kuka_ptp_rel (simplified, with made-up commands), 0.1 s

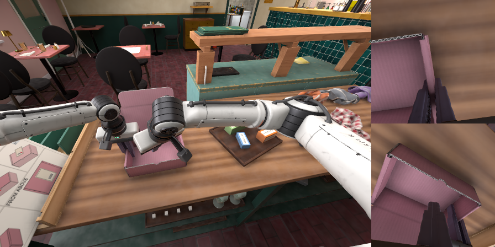R joints 79 20 -82 109 56 -83 64, 481 28 116, 43 22 -88, -42 91 2, 0. L joints 90 27 -105 83 86 -72 58, 542 137 27, 11 0 -99, 0 100 0, 8. Torso joints 340. Base. Head -12 42. Camera 151 -17 516, 73 -16 -67, -21 -98 0

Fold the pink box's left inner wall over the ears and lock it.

R: PTP_REL {A1 -1.98, A2 0.57, A3 -1.49, A4 1.04, A5 -5.84, A6 6.66, A7 -1.56}
L: PTP_REL {A1 0.05, A2 -0.01, A3 0.03, A4 -0.03, A5 0.06, A6 -0.06, A7 -0.04}
L: GRIP(7.0)
